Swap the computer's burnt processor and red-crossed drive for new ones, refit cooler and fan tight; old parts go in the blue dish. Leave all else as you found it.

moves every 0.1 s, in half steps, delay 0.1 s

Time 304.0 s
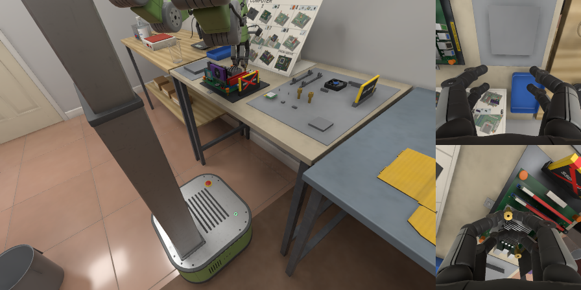C542 R514583466500600500474500403009t519488646i518513646m482506643r482494643e498530391 L478565526500600500443500582072t518544647i518456647m482456647r482544647e446530461

R504498480500380500500i502482492
R508498483500378500500i502482492
R512498483500378500500i502482492
R514498487500378500500i502482492e505498491
R515498491500388500500t500510496i501486494m500492496r500508496
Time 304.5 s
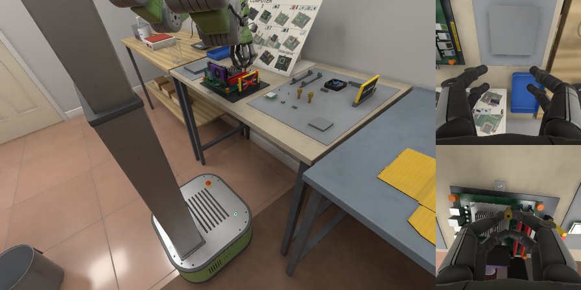C542 R515583462500600500575500434009t518487646i518513646m482506643r482494643e498528387 L478565526500600500443500582072t518544647i518456647m482456647r482544647e446530461

R510498493500430500500t500503499i500495499m500497499r500503499
R503498496500482500500t500499500i500501500m500501500r500499500
R492498502500546500500i500501500m500501500r500499500
R486498504500594500500t500499500i500502500m500502500r500498500
R484498508502616499500t500498500i500502500m500502500r500498500
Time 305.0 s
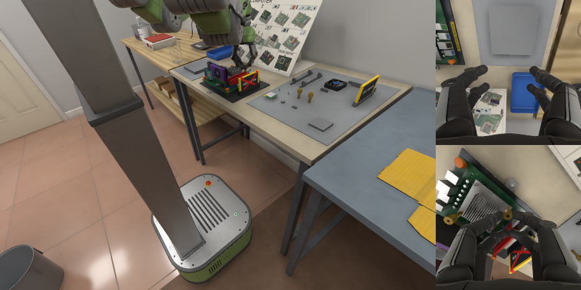C542 R517583461500600500595500467013t518485646i518514646m482507643r482493643e498528386 L478565526500600500443500582072t518544647i518456647m482456647r482544647e446531461

R486500509500622500500t500497500i500502500m500502500r500498500
R491500513500622500500t500498500m500502500r500498500
R493498514500622500500m500505501r500495501
R496498515500620500500i500501500m500506502r500493502
R501498517502620499500t500499500m500506502r500493502
